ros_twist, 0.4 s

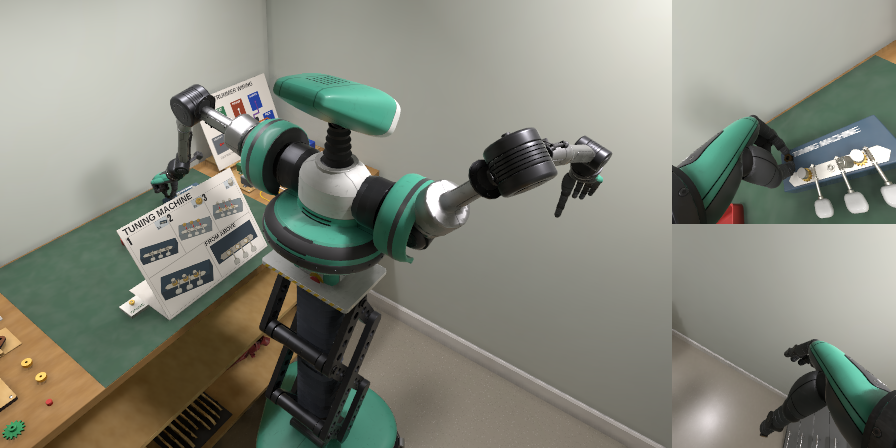R 391 -450 418, 0 0 -100, 100 0 0, 96, tips 15 -12 123, 21 106 124, 4 106 125, -13 107 122, -28 104 102. L 45 798 48, -2 6 -100, 16 -98 -7, 3, tips 16 -35 124, 16 -61 126, 7 -45 63, -10 -43 56, -22 -42 51. Base. Camera -755 -535 1092, 64 45 -62, 60 -80 5

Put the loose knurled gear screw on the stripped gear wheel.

right_twist: {linear: {x: 0.000, y: 0.000, z: 0.000}, angular: {x: 0.00, y: 0.00, z: 0.00}}
right_gripper: {position: 0.096}
right_thumb: {thumb_x: 0.000, thumb_y: 0.000, thumb_z: 0.000}
right_index: {index_x: 0.000, index_y: 0.000, index_z: 0.000}
right_middle: {middle_x: 0.000, middle_y: 0.000, middle_z: 0.000}
right_ring: {ring_x: 0.000, ring_y: 0.000, ring_z: 0.000}
right_little: {little_x: 0.000, little_y: 0.000, little_z: 0.000}
left_twist: {linear: {x: 0.000, y: 0.000, z: 0.000}, angular: {x: 0.00, y: 0.00, z: 0.00}}
left_gripper: {position: 0.009}
left_thumb: {thumb_x: 0.000, thumb_y: 0.017, thumb_z: 0.002}
left_index: {index_x: -0.003, index_y: -0.017, index_z: 0.002}
left_middle: {middle_x: 0.000, middle_y: 0.000, middle_z: 0.002}
left_ring: {ring_x: 0.000, ring_y: 0.000, ring_z: 0.000}
left_little: {little_x: 0.000, little_y: 0.000, little_z: 0.000}
cmd_vel: {linear: {x: 0.000, y: 0.000}, angular: {z: 0.000}}
